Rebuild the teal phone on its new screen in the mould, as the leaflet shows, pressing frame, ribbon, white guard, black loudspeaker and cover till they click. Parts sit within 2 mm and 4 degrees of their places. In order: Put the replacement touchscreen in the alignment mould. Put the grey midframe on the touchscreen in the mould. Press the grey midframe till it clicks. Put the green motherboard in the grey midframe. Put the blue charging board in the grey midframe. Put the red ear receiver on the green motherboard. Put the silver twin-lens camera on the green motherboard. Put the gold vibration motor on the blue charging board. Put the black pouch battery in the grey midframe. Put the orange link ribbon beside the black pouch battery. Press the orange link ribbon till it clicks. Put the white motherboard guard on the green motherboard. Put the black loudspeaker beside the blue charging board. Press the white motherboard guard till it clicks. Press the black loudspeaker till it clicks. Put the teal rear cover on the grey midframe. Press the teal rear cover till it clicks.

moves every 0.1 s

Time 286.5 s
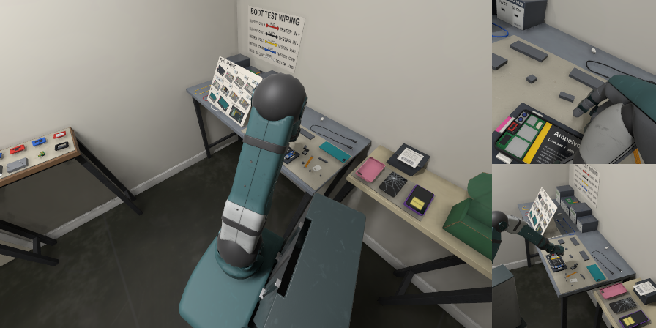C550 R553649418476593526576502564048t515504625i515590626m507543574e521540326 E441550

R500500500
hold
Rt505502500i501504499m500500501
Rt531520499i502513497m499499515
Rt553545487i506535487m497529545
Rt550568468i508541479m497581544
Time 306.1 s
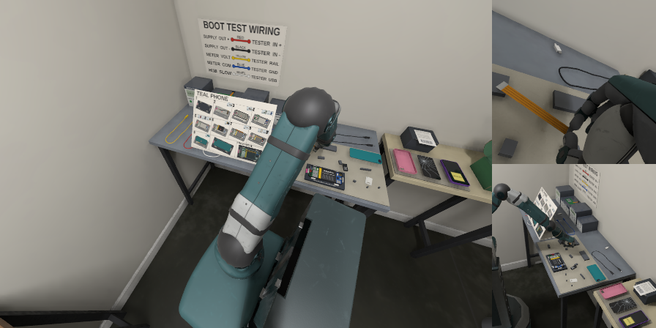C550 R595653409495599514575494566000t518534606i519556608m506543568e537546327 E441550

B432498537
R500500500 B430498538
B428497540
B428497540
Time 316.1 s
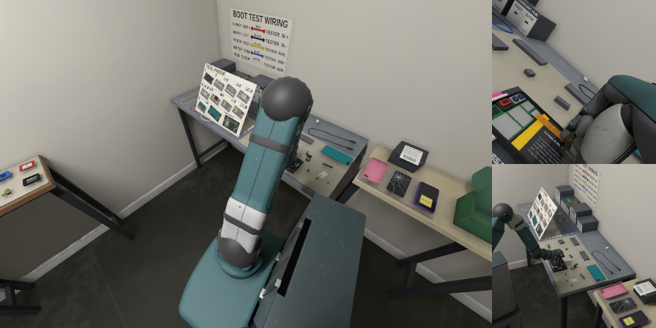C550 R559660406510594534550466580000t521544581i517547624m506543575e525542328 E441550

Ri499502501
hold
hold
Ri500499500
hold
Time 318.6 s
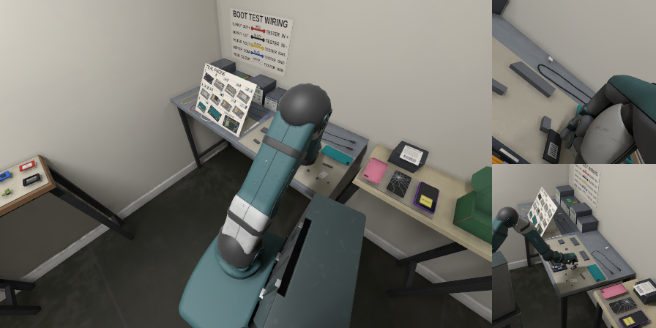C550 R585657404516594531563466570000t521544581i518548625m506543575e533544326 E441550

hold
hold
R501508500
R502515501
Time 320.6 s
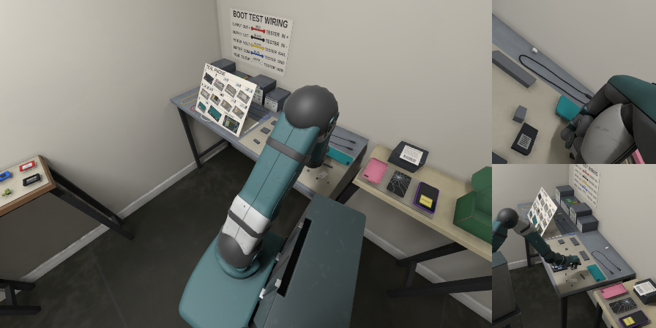C550 R593655398518594530567466566000t521544581i517548624m506543575e535543323 E441550

hold
hold
hold
R503495494500501500500
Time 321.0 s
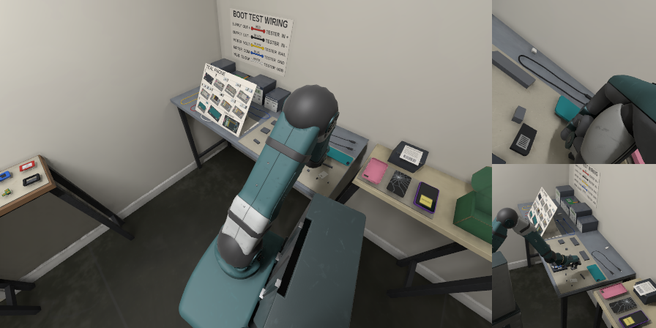C550 R593655398518594530567466566000t521544581i517548624m506543575e535543323 E441550

R505491486500503500500
R508493472500505500500
R511499461500507500500
R511505460500507500500
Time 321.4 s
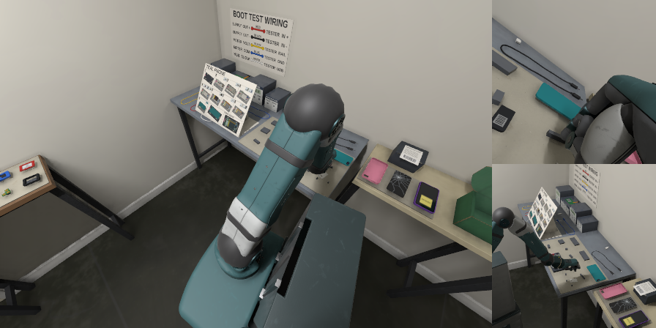C550 R597653385520594529572466560000t521544581i517548624m506543575e535540318 E441550

R509509467500506500500
R506513480499504500500
R503513492
R501509498
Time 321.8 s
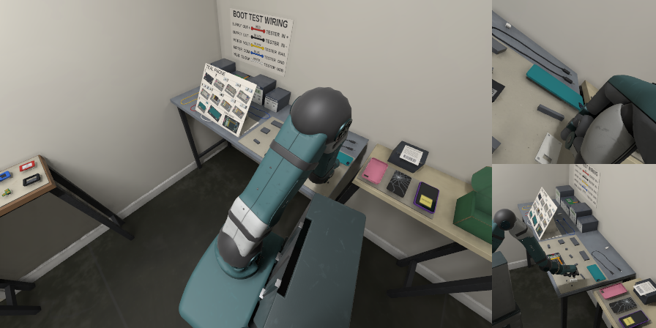C550 R599658378521594527575466557000t521544581i517548624m506543575e537541317 E441550

R500503500500500500500
hold
hold
R500509500
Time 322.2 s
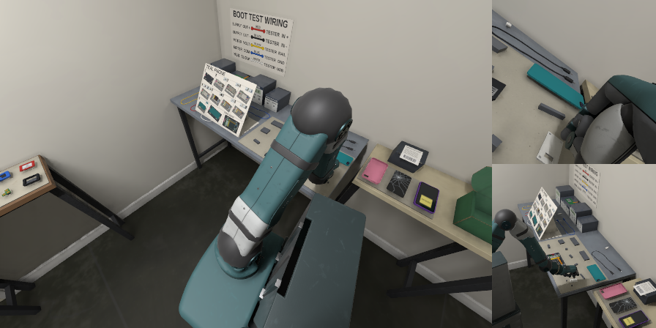C550 R599659379521594528575466557000t521544581i517548624m506543575e538542317 E441550

R500517500
R500516501
R498510501
R495504503500499500500
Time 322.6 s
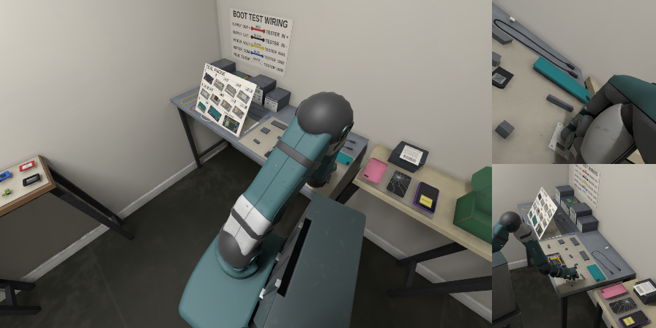C550 R599664379521594528575466557000t521544581i517548625m506543575e541545320 E441550

R493502506500498500500
R492502508500498500500
R492502508500498501500
R492501507499498501500
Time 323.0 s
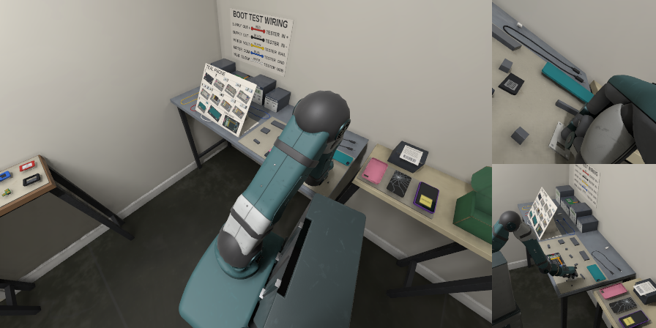C550 R596664382520594529573466559000t521544581i517549625m506543575e540545322 E441550

R493498506499498500500i500498499
R495489504
R498479502i500499500
R499474501500500500500i500501501
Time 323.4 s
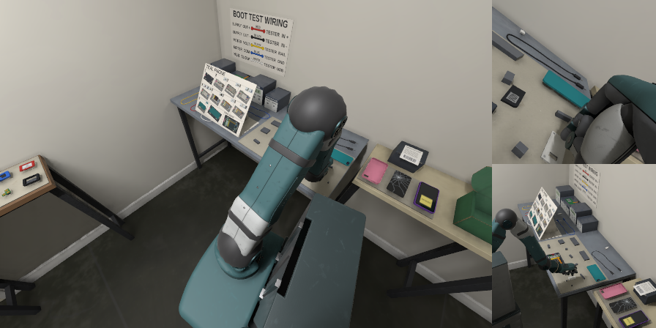C550 R594658383520594528572466561000t521544581i517547624m506543575e537542319 E441550

R500476500i500500501
R500486500
R500495500
Ri500499500
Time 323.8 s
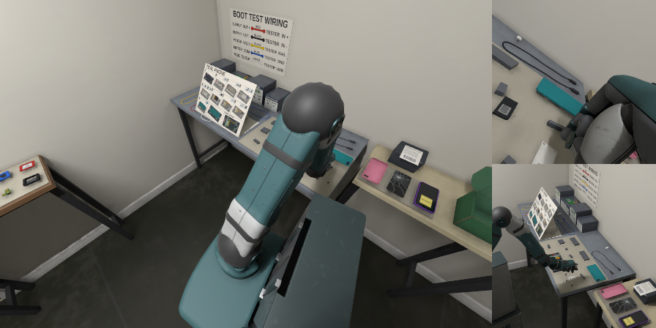C550 R594653383520594528572466561000t521544581i517547624m506543575e533539316 E441550

hold
Ri500501501
Rt500500508i499510503
Rt498492529i497528505
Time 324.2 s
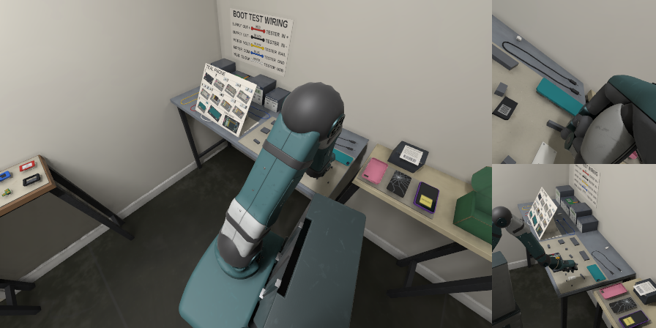C550 R594653383520594528572466561000t521544585i517552626m506543575e533539316 E441550

Rt495467542i497545502
Rt495449534i499542499
Rt497454515i500534495
Rt499472500
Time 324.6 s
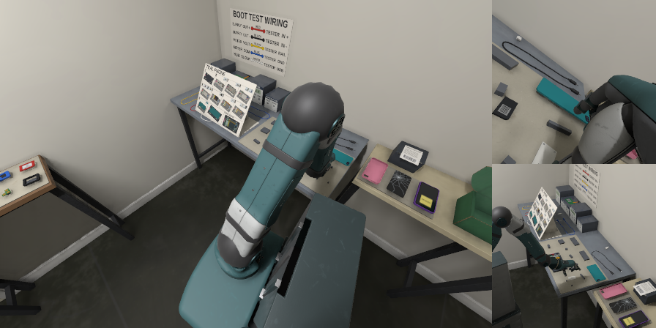C550 R594653383520594528572466561061t515496625i515600626m506543575e533539316 E441550

Rt500488498
hold
hold
R504505498495501505500t500504501i500497501
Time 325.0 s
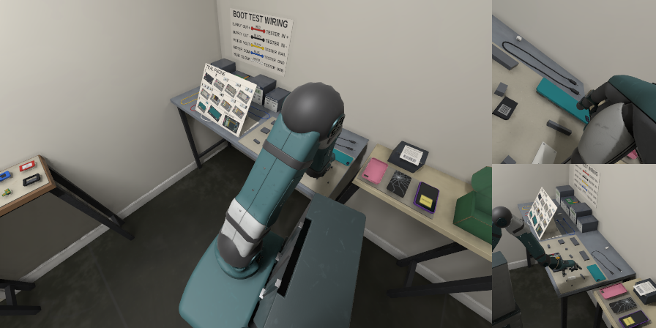C550 R594653383519594528572468561071t515488623i515604624m506543575e533539316 E441550

R509511496489501510500t500516501i500487501
R514515494484502515500t500516500
R515516492483502516500t499513496i500489497
R510515494488501511500t499509490i500490488
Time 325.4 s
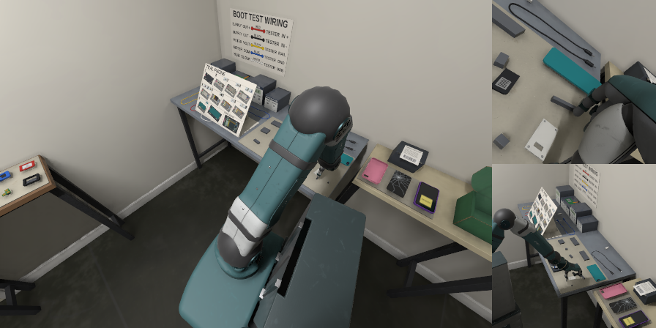C550 R599660380500600506578497563045t515506622i515589624m506543575e537541317 E441550

R504513497495500505500t500510487i500490488
R501508498t501511498i501493501m500500498
Rt500500498i500499496m500501500
R500501499500500500500t500501496i500499498
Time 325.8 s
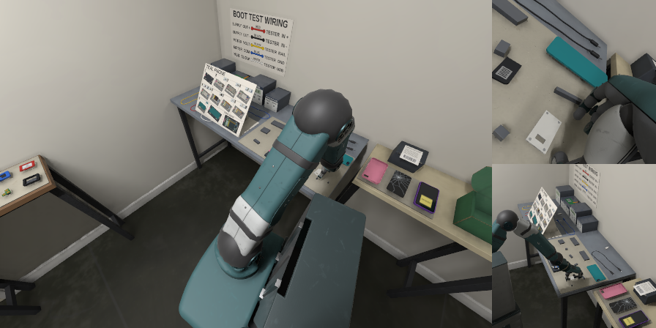C550 R599663379497600503578500563032t515514615i515580616m506544574e539543318 E441550

R500500500t500510492i501489494m500500498
Rt501520491i502481495m500500497
Rt500499501i500500499m500499500
Rt500490500i499510497m500500502
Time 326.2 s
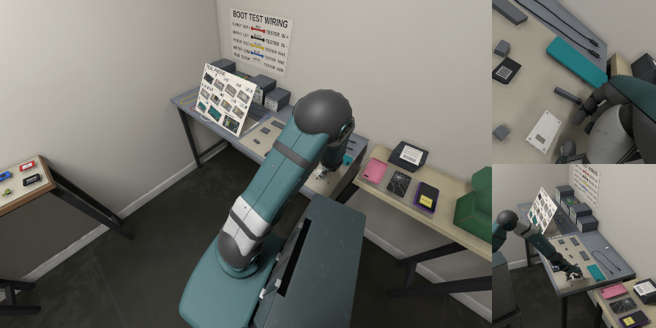C550 R599663379497600503578500563018t516524610i516571612m506543573e539543318 E441550

Rt500491498i499510496
Rt500494499i500505498
Ri500502500
hold
hold
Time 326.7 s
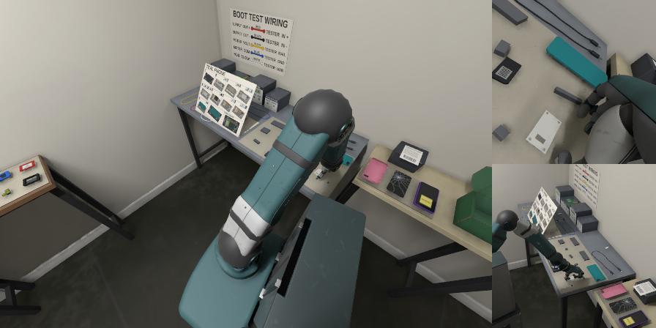C550 R599663379497600503578500563032t516515609i516579610m506544574e539543318 E441550

R493504507501500501500
R487508512502500502500
R488512510
R493513506501499500500
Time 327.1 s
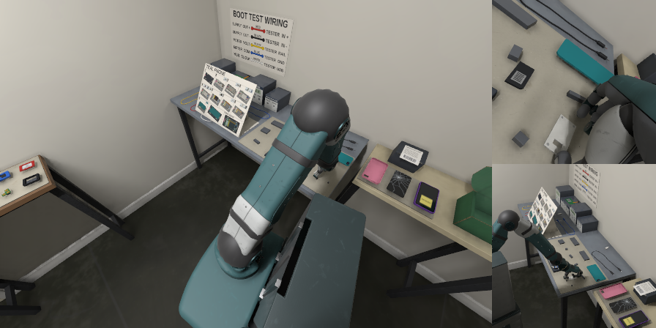C550 R595666382495600505578501563032t516514609i516579610m506544574e540544321 E441550

R497509503
R499504501
hold
hold
Rt502504498i501495498
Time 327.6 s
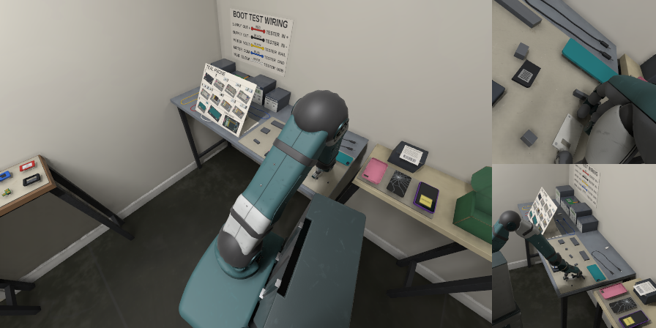C550 R595668383496600505577500564032t515515608i516579609m506544574e540545322 E441550

hold
Rt501504498
Rt501505500i501495500
Ri500495500
Rt500499500i500499500
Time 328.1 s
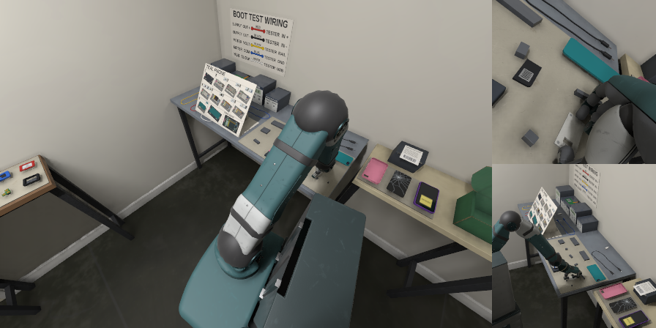C550 R595668383496600505577500564025t516519607i516574608m506544574e540545322 E441550

Rt500502499i500497499m500500499
Rm500500497
hold
Rm500500497
Rm500500497
hold
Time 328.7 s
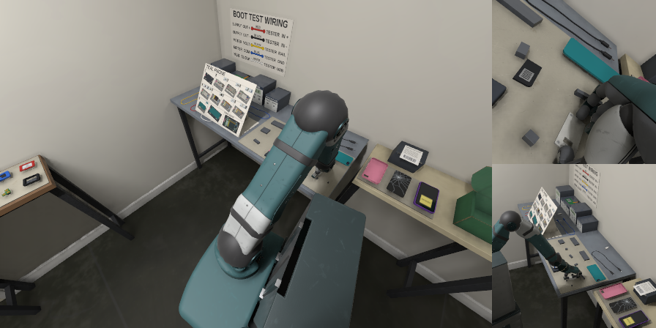C550 R595668383496600505577500564026t517519606i516575608m506544569e540545322 E441550

Rm500500497
R500498500
R500494500
R501492500
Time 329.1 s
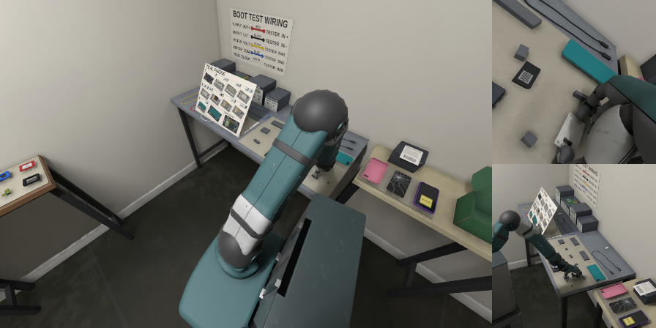C550 R595667383496600505577500564025t517519606i516575608m506544567e540545322 E441550

hold
hold
R500500500
hold
R500497500
